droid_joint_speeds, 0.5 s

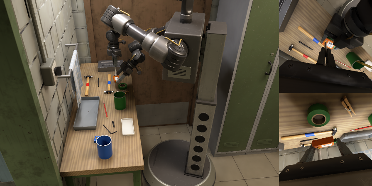R joints 54 29 -80 125 -54 -67 118, 481 -60 85, 64 36 -68, -49 87 0, 69. L joints 112 -16 -121 82 -55 26 -123, 495 -78 179, 1 0 -100, -73 68 -1, 7. Torso joints 757. Base. Camera -58 1333 971, 22 -80 -56, -97 -26 -1

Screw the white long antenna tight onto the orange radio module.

[0.00, 0.00, 0.00, 0.00, 0.01, 0.00, -0.01, 0.46, -0.03, 0.01, 0.05, -0.01, -0.06, -0.03, 0.24, 0.85, 0.000, 0.000, 0.000, 0.000]
